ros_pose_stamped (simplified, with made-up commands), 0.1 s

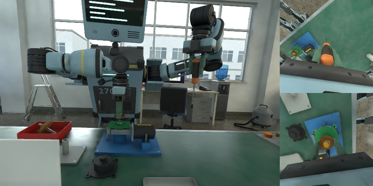R 402 56 136, 0 0 -100, -100 2 0, 47. L 430 362 329, -1 -1 -100, 72 69 -1, 29. Base. Camera 995 107 318, -99 6 -15, 5 100 4
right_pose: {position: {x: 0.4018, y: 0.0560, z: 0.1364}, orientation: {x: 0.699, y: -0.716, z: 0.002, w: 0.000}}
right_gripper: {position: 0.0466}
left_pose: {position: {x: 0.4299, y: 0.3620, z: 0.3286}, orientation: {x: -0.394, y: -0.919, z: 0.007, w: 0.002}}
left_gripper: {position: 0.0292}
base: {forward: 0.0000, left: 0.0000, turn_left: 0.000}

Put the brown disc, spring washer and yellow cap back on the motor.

right_pose: {position: {x: 0.4016, y: 0.0569, z: 0.1304}, orientation: {x: 0.699, y: -0.715, z: 0.001, w: -0.002}}
right_gripper: {position: 0.0366}
left_pose: {position: {x: 0.4299, y: 0.3616, z: 0.3290}, orientation: {x: -0.394, y: -0.919, z: 0.007, w: 0.002}}
left_gripper: {position: 0.0004}
base: {forward: -0.0001, left: 0.0002, turn_left: 0.000}
